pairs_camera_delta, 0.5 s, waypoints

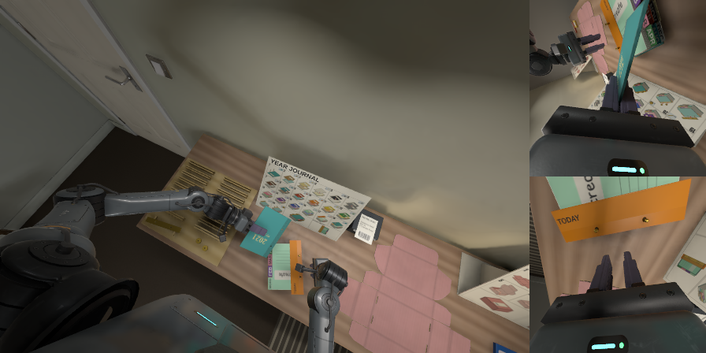R 200 381 798, -4 37 93, 1 -93 37, 24. L -8 214 777, 79 49 36, -28 -23 93, 6. Base. Head 29 68. Camera 982, 0 -37 -93

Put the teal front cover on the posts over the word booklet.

R: position x=+0 y=+1 z=+0 | L: position x=+35 y=+119 z=+6 rotation rx=-21.3 ry=-1.5 rz=-27.4 grip=-2 | base forward=+0 left=+0 turn_left=+0.0
